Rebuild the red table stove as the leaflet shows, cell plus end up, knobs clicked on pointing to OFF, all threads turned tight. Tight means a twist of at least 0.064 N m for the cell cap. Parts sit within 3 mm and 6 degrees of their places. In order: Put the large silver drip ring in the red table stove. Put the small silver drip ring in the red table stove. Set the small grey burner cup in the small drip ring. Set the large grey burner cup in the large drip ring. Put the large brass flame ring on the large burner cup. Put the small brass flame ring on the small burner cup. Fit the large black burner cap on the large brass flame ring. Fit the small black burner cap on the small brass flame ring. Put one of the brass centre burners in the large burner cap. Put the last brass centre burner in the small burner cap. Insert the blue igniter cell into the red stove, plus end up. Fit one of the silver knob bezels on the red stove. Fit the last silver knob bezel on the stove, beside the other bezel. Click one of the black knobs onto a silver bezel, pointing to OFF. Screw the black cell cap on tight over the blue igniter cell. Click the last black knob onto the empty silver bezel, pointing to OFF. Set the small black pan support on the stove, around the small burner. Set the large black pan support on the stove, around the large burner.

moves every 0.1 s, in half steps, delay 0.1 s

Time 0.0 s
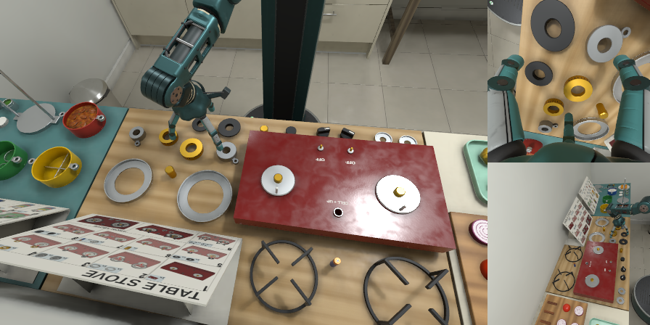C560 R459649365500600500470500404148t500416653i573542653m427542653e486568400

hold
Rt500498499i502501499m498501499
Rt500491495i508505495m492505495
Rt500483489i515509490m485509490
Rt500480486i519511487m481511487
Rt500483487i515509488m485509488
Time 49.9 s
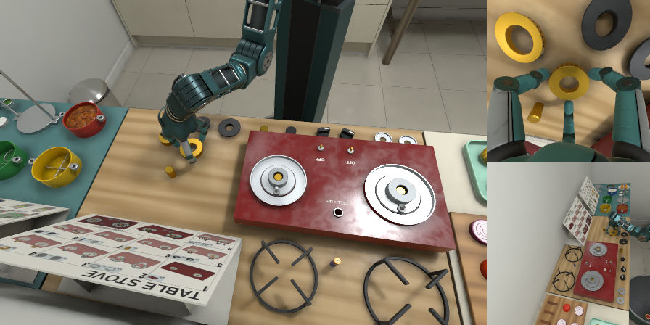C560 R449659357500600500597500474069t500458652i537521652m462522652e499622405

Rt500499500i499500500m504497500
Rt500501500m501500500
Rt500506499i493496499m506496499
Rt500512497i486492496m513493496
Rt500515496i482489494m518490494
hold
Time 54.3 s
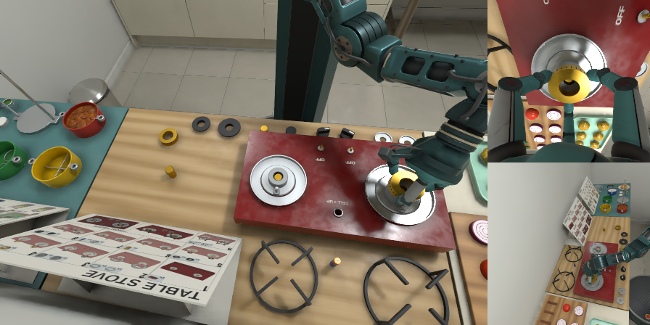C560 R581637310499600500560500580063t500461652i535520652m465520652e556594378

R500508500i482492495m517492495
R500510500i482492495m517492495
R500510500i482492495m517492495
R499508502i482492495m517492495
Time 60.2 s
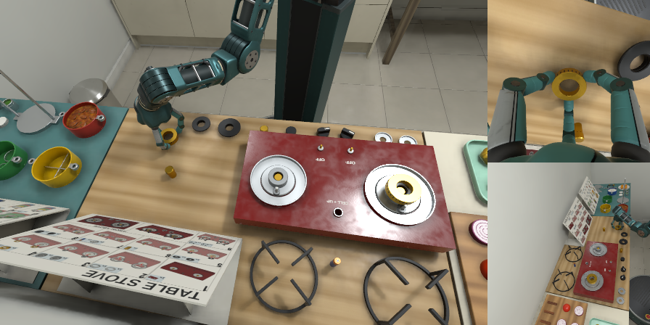C560 R429660369500600500589500455053t500466653i531518653m469518653e490619407

Rt500510497i486492495m512493495
Rt500515495i482489493m517490493
hold
Rm516491494
hold
R500496500
R502476499
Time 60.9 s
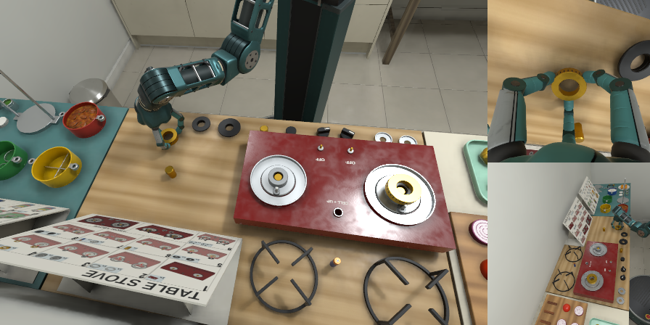C560 R429661369500600500589500455050t500467652i529517652m471517652e490619407

R508452494500496500500
R526428482500486500500
R548412470500476500500
R573416454499464502500
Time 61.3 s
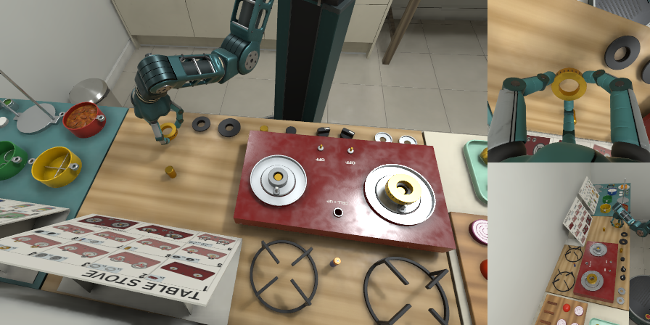C560 R433649367500600500592500461050t500467652i529517652m471517652e490619405

R593432440499456504500
R603454433499450502500
R608470430500448500500
R610484431501446498500
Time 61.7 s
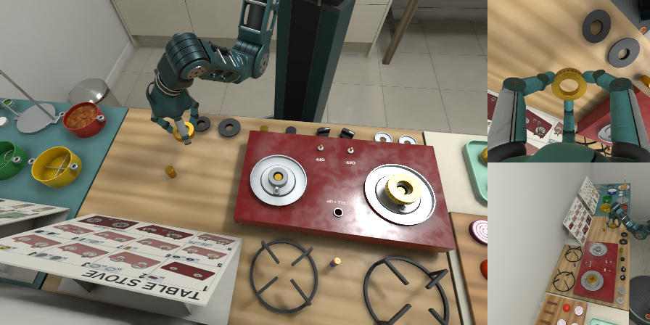C560 R453636354497600499600503494050t500467652i529517652m471517652e496618400

R612494431501446498500
R614500434502448499500
R616502434503450497500
R615502436501452496500i483489493
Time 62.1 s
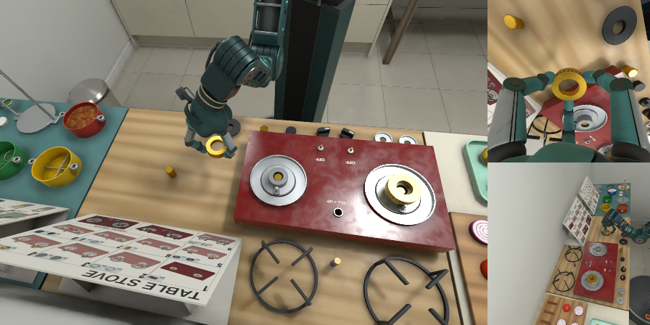C560 R477635339498600500594502533050t500467652i529517652m471517652e507619396

R614500438499454498500i483489493
R613498444501456498500i483489493
R605500450501462498500i484489494
R578504463499472498500i484489494
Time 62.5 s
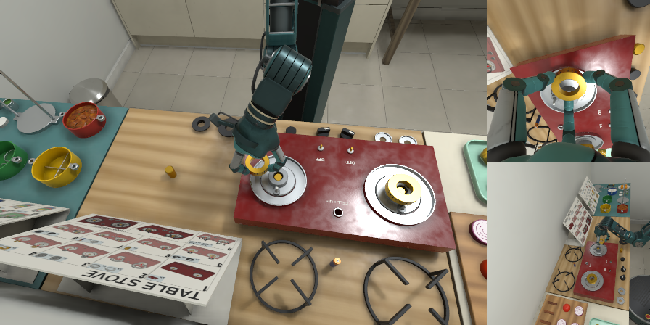C560 R502635326499600501578500562050t500467652i529517652m471517652e516617391

R549508478499482498500i484489493
R524506490i484489493
Ri484489493
Ri484489494
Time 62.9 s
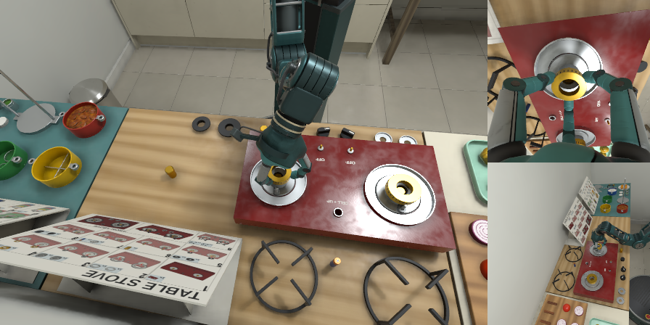C560 R512636322500600500571500571050t500467652i529517652m471517652e521615389

Ri484489494
Ri484488494
Ri484488494
R500500500i484488494
R500502500i484488493
R500504500i484488493
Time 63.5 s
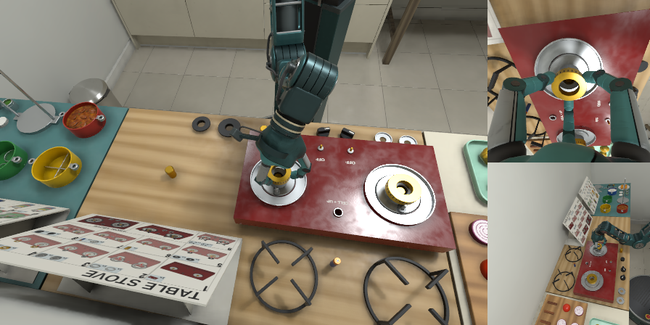C560 R512636322500600500571500571050t500467652i529517652m471517652e521615389

R500508500i484488493
R500510500i484488494
R499510502i484488494
R499510502i484488494
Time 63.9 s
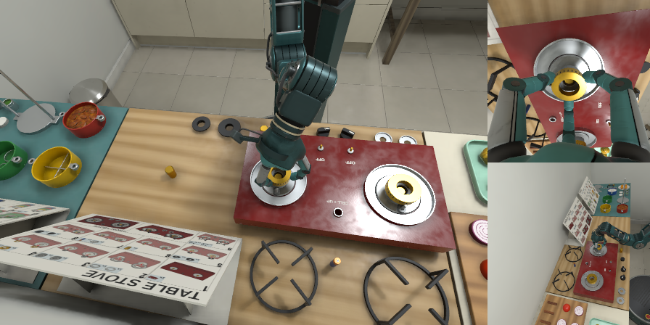C560 R512638322500600500571500571050t500467652i529517652m471517652e521616390

R500510500i484488493
R500506500i484488493
Ri484488493
Ri484488494
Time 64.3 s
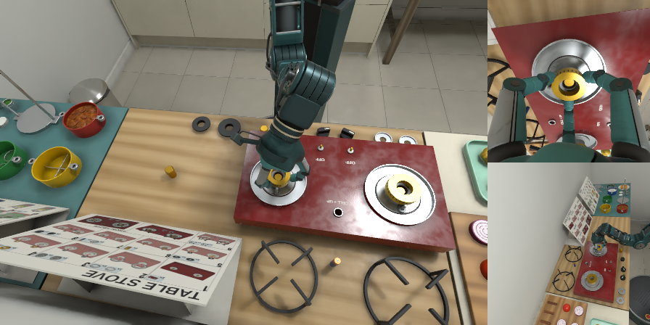C560 R512640322500600500571500571050t500467652i529517652m471517652e521616391

Ri484488494
Rt500510497i488491496m512493496
Rt500503499i496497499m504498499
R500500500t500499500i501500500m499500500
R500498500t500499500m499501500
Rt500498500i501501500m499501500
Rt500498500i502501500m498501500
Rt500495500i505503500m495503500
Rm496502500
Rt500496500i503502500
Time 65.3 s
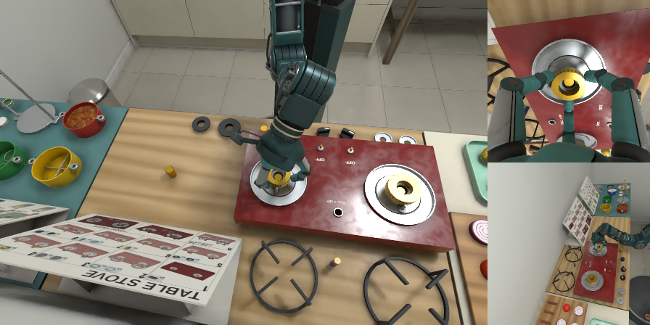C560 R512640322500600500571500571061t500462652i534519653m466520653e521616390

R500496500
R500478500
R495462505t500497500i502501500m497502500
R473462530498508501500t500493500i506504500m493504500
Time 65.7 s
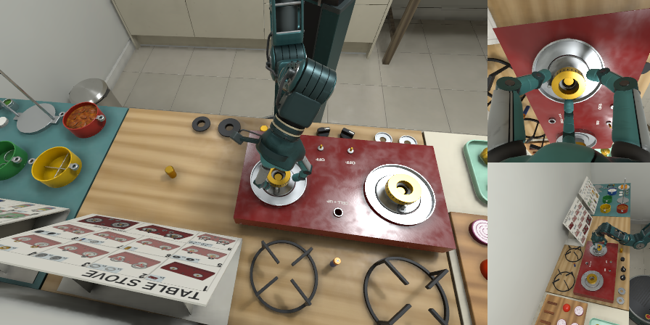C560 R512638322500600500571500571065t500459652i536521653m465520653e521616390

R451470559498516501500
R436484582498520501500
R429492593497522503500
R430498597497524503500
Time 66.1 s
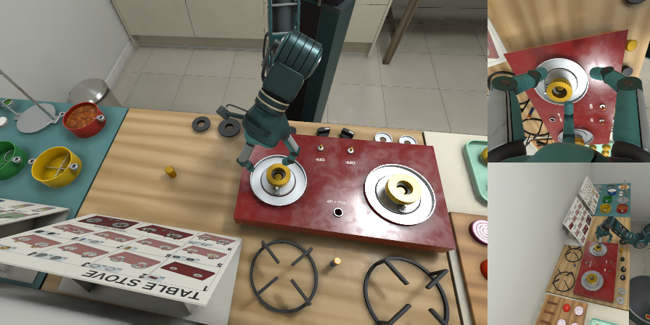C560 R501631335499600497579503562079t500452652i541524653m458524653e516620397

R433500600497526503500
R438510599497528503500
R442524598499530502500
R449546594505532497500
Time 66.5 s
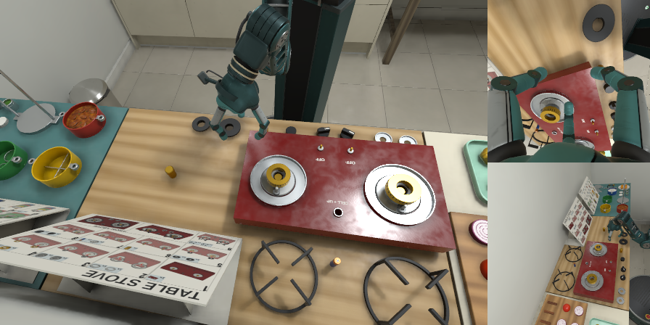C560 R488632354496600494588506547079t500452652i541524653m458524653e513625408

R458564586508530494500
R469576568507524496500
R479580548505520497500
R489568526504512499500
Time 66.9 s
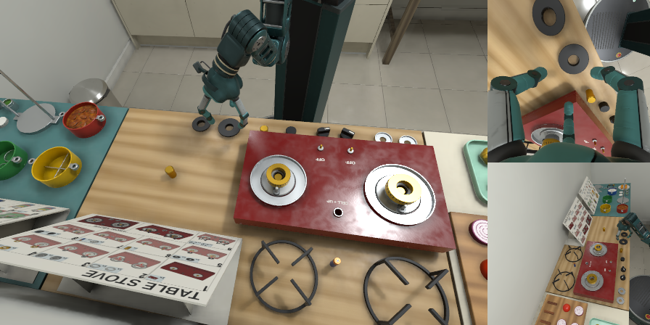C560 R479644372499600498596501528079t500452652i542524653m458524653e514629425

R495548509
R499526502500500500500
hold
hold
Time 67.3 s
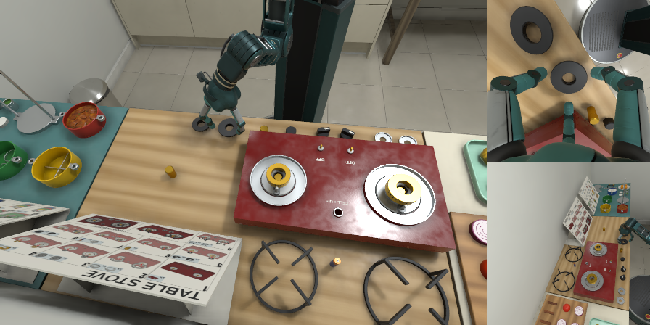C560 R477655376500600500597500523079t500452652i542524653m458524653e517630433

hold
R500512500
R500524500t500503500i498499500m502499500
R500526500t500508500i493496500m507496500
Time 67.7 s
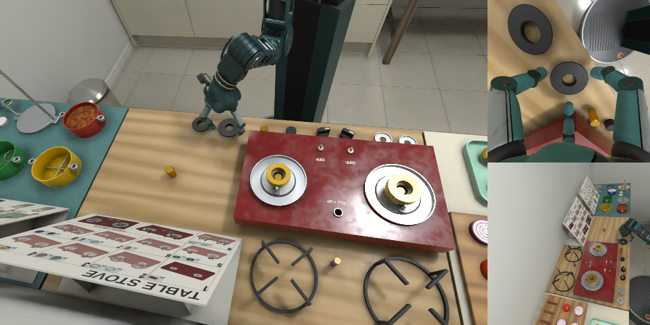C560 R477657376500600500597500523079t500452652i542524653m458524653e517630433

R500522500t500502500i498499500m502499500
R500512500t500506499i492495498m508495498
Rt500500501i499500500m503498500
Rt500499500m504498500
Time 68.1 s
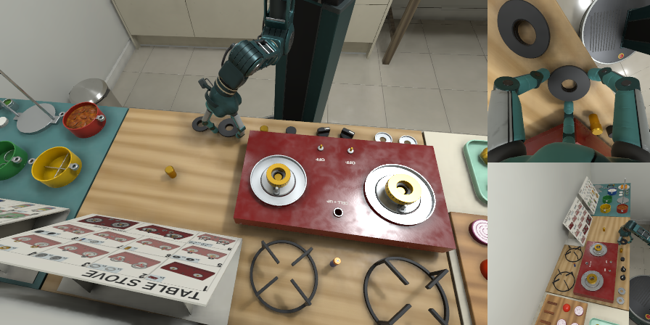C560 R477661376500600500597500523068t500457652i537521652m463521652e518630435

Rt500504499i495497499m505497499
Rt500510498i487492497m511493497
Rt500515497i482489495m517490495
hold
Rt500513497
R500496500
R501480498
R504460495500498500500
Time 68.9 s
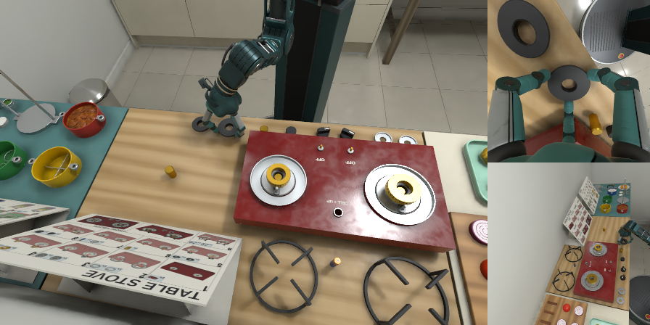C560 R477660376500600500597500523066t500458652i536521652m465520652e518630435

R514434481499490502500
R528414466499484502500
R547412449497474503500
R562420434495466505500
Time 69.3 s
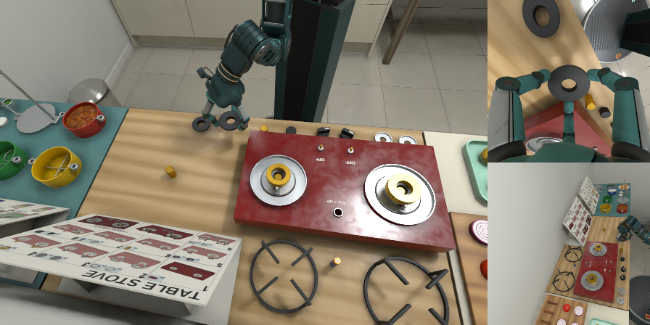C560 R483643369498600498594503534065t500458652i536521652m465520652e515629424

R573432423495462505500
R580446420495462503500
R588462420498464501500
R594476420500464500500
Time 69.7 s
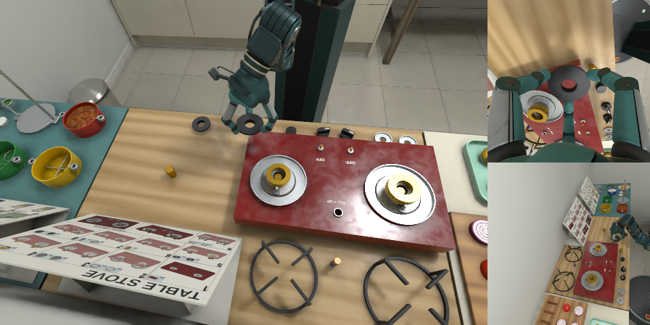C560 R500631352495600494581507558065t500458652i536521652m465520652e518625408

R600488424503466497500
R603498427504470495500
R604502431505472495500
R607504434505472497500
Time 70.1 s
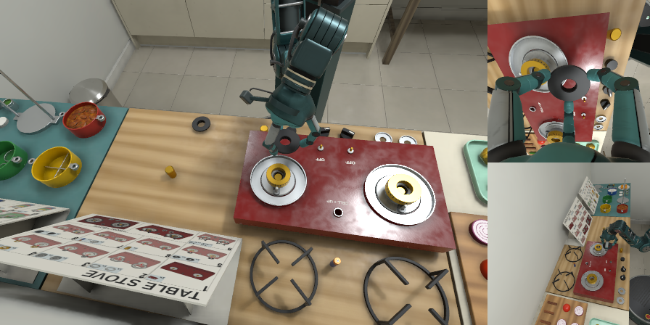C560 R520630338498600497567504574065t500458652i536521652m465520652e524621399

R609504436503474497500
R612502439503476497500
R613500444501476498500
R614500446501476498500
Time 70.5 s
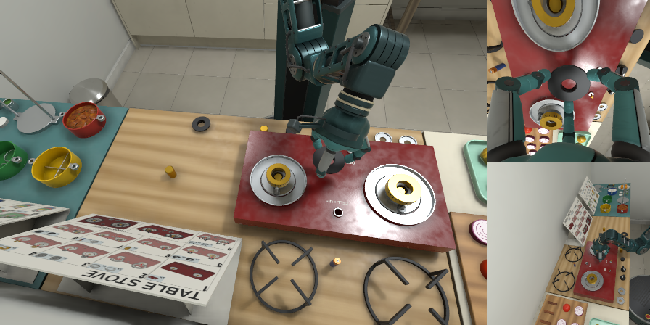C560 R543630324499600500551500586065t500458652i536521652m465520652e534614389

R617502451499478498500
R618500456499478498500
R610502464498480499500
R595506470498484499500
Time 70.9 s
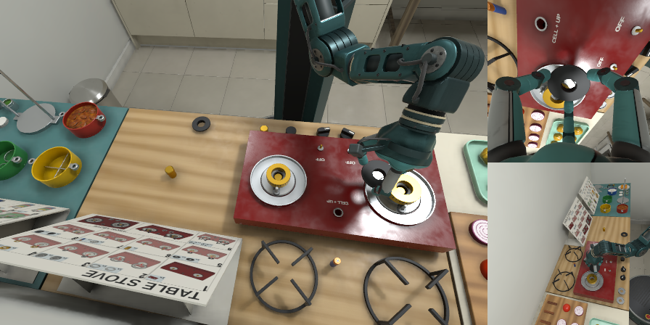C560 R571630314499600501534500594065t500458652i536521652m465520652e549602381

R565516481499490498500
R534522489499494498500
R510516494
R501506498
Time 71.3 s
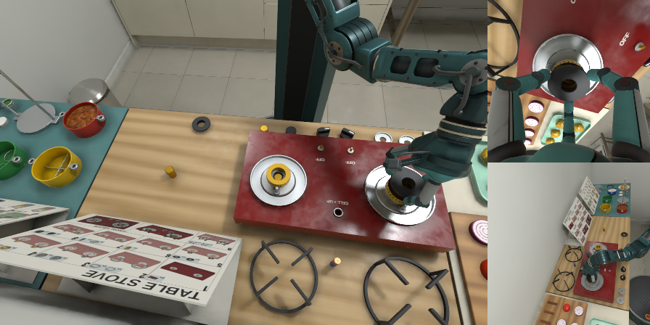C560 R581634311499600500529500596065t500458652i536521652m465520652e553598380

hold
hold
hold
R500502500498500499500
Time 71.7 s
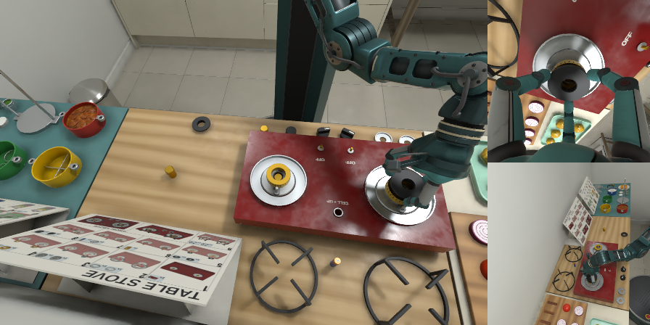C560 R581634311500600500529500596065t500458652i536521652m465520652e553599380

R500504500
R499506502
R499508502
R500510500i483491495
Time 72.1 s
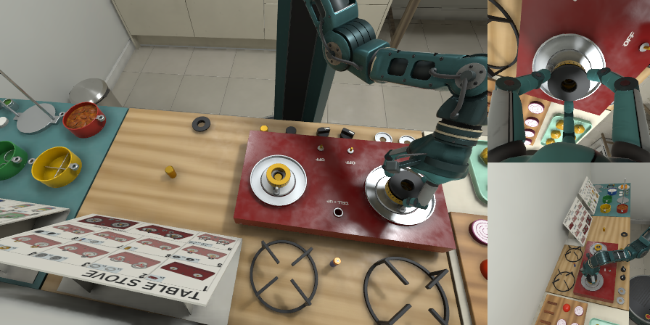C560 R581636311500600499529501596065t500458652i536521652m465520652e553599381

R500510500i483491495
R500508500i483492495
Ri483492495
Ri482492495
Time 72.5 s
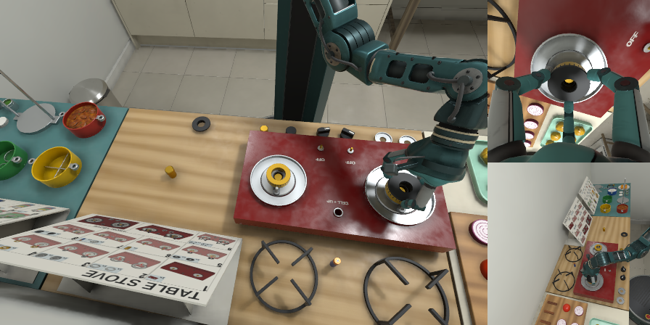C560 R581637311500600499529501596065t500458652i536521652m465520652e553600381

Ri483492495
Ri483492495
Rt500507499i490495498m509495498
Rt500501500i499500500m501499500
Rt500499500i501500500m499500500
R498498499t500499500i501501500m499501500
Rt500498500i501501500m498501500
R500498500t500498500i502501500m498501500
Rt500495500i504502500m495503500
Rt500496500m496502500
hold
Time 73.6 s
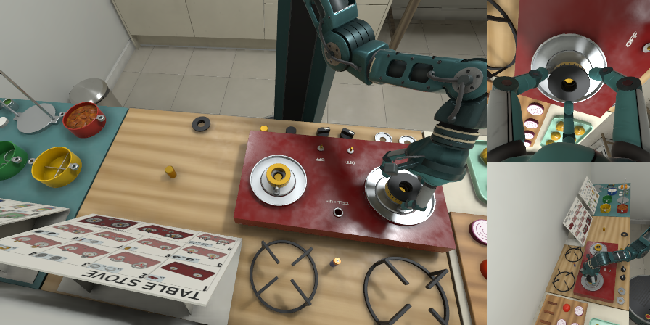C560 R581637311500600499529501596075t500453652i540523652m460523652e553600381

R498492501
R491474504
R470462512500504500500t500505500i496498500m504498500
R436460528500510500500
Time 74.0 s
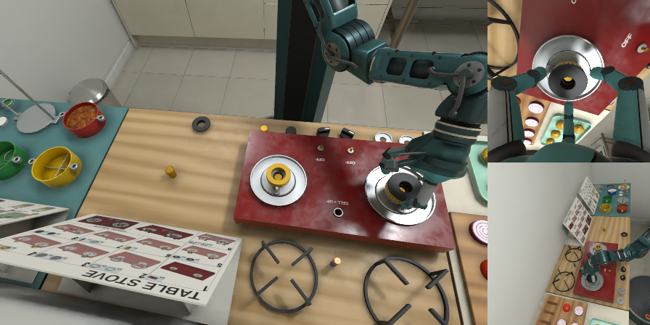C560 R578632312500600499530501595078t500452652i541524652m459524652e552600381

R405470542500516500500t500505500i496498500m504498500
R389484550502518501500t500503500i496498500m504498500
R379496556502520501500i499499500m501499500
R376500557499522502500t500504499i495497499m505497499
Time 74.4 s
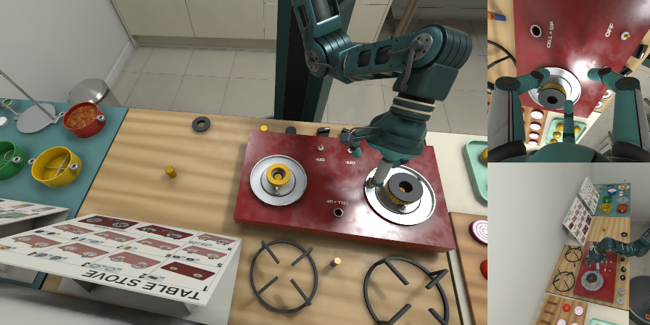C560 R556628322500600498542501591068t500458652i536521652m464521652e541610387

R376500557498524501500t500501500i500500501m500500501
R378498558498526501500t500499500i501500500m499500500
R378496560497528503500
R378496560495530503500
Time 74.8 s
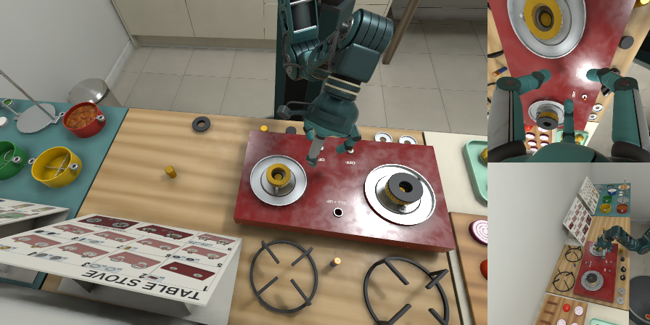C560 R533628333500600496556504582066t500458652i536521653m464521652e532617393

R380496560495532505500
R380496560495534505500
R382496561495536505500
R381496563496540505500
